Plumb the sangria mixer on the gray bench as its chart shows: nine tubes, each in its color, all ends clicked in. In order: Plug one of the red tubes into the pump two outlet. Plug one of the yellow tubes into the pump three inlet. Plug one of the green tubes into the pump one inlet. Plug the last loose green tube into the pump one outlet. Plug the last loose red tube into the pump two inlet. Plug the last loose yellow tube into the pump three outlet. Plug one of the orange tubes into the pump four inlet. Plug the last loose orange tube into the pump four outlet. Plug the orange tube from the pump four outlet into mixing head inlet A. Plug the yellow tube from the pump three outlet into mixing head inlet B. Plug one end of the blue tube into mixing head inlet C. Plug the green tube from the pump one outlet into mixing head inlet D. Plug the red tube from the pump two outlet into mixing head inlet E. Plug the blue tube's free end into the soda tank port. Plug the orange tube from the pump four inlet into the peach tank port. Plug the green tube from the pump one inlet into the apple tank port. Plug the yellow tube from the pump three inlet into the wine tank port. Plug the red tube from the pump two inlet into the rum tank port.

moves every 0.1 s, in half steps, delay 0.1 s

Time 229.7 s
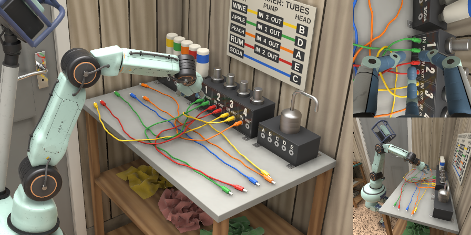C529 R522713688516569571592463515026t500479647i519511646m481510646e433656610

R430514572502464500500
R432518569500462502500
R433522567500462502500
R435528564500464500500
R436532562500464500500
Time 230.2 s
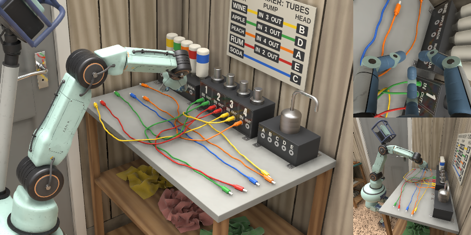C529 R500718710488569572580463548026t500479647i519511646m481510646e437660616

R442536559502464501500
R445542556502464501500
R454544548500466502500
R463544537500470500500
R475542526500476500500
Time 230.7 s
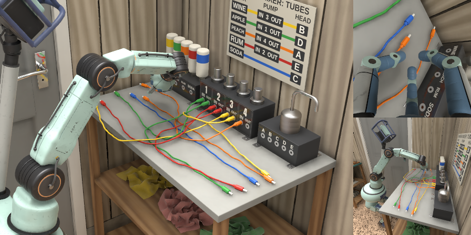C529 R485727724467568565562463570026t500479647i519511646m481510646e443668628

R484534518500484500500
R494518510500492500500
hold
hold
hold
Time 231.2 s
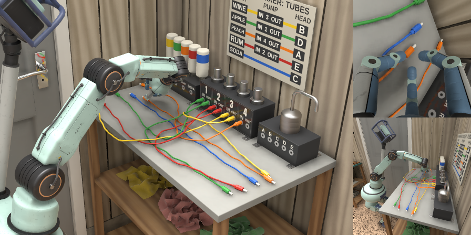C529 R480735730457569559549464579026t500479647i519511646m481510646e446673633

hold
R494506510
R486510518
R484514520
R488518517
R492520510
